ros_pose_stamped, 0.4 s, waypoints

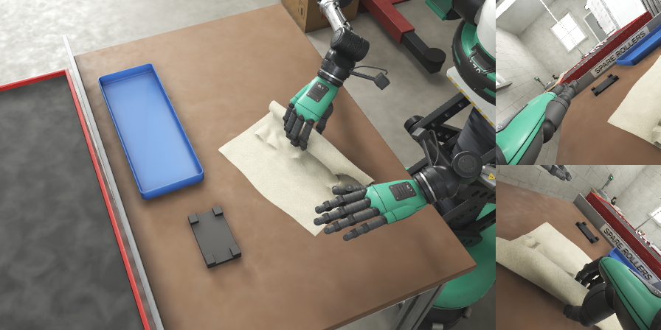R 525 -32 30, 11 5 -99, 90 43 12, 38, tips 18 17 125, 20 71 126, 4 70 125, -12 68 122, -27 65 109. L 557 223 73, 47 -4 -88, -88 7 -47, 29, tips 56 -104 74, 27 -143 97, 4 -154 102, -18 -145 97, -40 -123 85. Base. Camera 943 646 948, -23 -57 -79, -93 37 0
right_pose: {position: {x: 0.5254, y: -0.0317, z: 0.0300}, orientation: {x: 0.534, y: 0.844, z: 0.052, w: 0.033}}
right_gripper: {position: 0.0380}
right_thumb: {thumb_x: 0.0176, thumb_y: 0.0174, thumb_z: 0.1252}
right_index: {index_x: 0.0205, index_y: 0.0708, index_z: 0.1263}
right_middle: {middle_x: 0.0039, middle_y: 0.0699, middle_z: 0.1254}
right_ring: {ring_x: -0.0124, ring_y: 0.0679, ring_z: 0.1218}
right_little: {little_x: -0.0273, little_y: 0.0646, little_z: 0.1092}
left_pose: {position: {x: 0.5570, y: 0.2228, z: 0.0731}, orientation: {x: -0.657, y: 0.713, z: -0.179, w: 0.165}}
left_gripper: {position: 0.0294}
left_thumb: {thumb_x: 0.0555, thumb_y: -0.1041, thumb_z: 0.0743}
left_index: {index_x: 0.0269, index_y: -0.1433, index_z: 0.0970}
left_middle: {middle_x: 0.0045, middle_y: -0.1537, middle_z: 0.1022}
left_ring: {ring_x: -0.0178, ring_y: -0.1451, ring_z: 0.0970}
left_little: {little_x: -0.0399, little_y: -0.1230, little_z: 0.0848}
base: {forward: 0.0000, left: 0.0000, turn_left: 0.000}

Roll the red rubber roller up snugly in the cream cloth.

right_pose: {position: {x: 0.5082, y: -0.0196, z: 0.0313}, orientation: {x: 0.638, y: 0.767, z: 0.048, w: 0.039}}
right_gripper: {position: 0.0231}
right_thumb: {thumb_x: 0.0166, thumb_y: 0.0428, thumb_z: 0.1191}
right_index: {index_x: 0.0205, index_y: 0.0553, index_z: 0.1223}
right_middle: {middle_x: 0.0043, middle_y: 0.0623, middle_z: 0.1231}
right_ring: {ring_x: -0.0118, ring_y: 0.0643, ring_z: 0.1211}
right_little: {little_x: -0.0274, little_y: 0.0642, little_z: 0.1092}
left_pose: {position: {x: 0.5569, y: 0.2230, z: 0.0728}, orientation: {x: -0.657, y: 0.713, z: -0.179, w: 0.165}}
left_gripper: {position: 0.0296}
left_thumb: {thumb_x: 0.0554, thumb_y: -0.1044, thumb_z: 0.0743}
left_index: {index_x: 0.0270, index_y: -0.1433, index_z: 0.0971}
left_ring: {ring_x: -0.0179, ring_y: -0.1443, ring_z: 0.0976}
left_little: {little_x: -0.0399, little_y: -0.1228, little_z: 0.0852}
base: {forward: -0.0001, left: 0.0001, turn_left: 0.000}
